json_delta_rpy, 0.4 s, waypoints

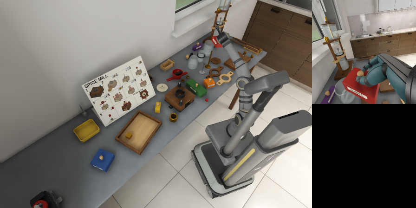R 614 -51 1096, 79 1 -62, 1 -100 -1, 6, tips 13 26 104, 13 52 105, 6 38 53. Base. Camera -407 765 1856, 59 -18 -79, -31 -95 -1

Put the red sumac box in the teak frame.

{"arm": {"position": {"x": 0.2, "y": -1.0, "z": -0.3}, "grip": 0.00, "thumb": {"thumb_x": 0.9, "thumb_y": 6.5, "thumb_z": -1.6}, "index": {"index_x": 1.0, "index_y": -7.1, "index_z": -2.0}, "middle": {"middle_x": 0.0, "middle_y": 0.0, "middle_z": -0.1}}, "base": {"forward": -11.9, "left": 24.4, "turn_left": 3.1}}
